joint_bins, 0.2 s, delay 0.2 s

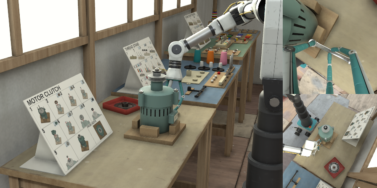R joints 67 72 -98 90 -83 55 -74, 450 -350 58, 2 25 -97, -7 -97 -25, 46, tips 0 -64 200, 10 5 200, -11 5 200. Torso joints 405. Base. Camera 59 1417 696, 28 -91 -29, -96 -29 1

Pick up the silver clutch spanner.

128 128 128 128 128 128 128 91 128 128 128 133 131 128 124 131 128 128 128 128 128
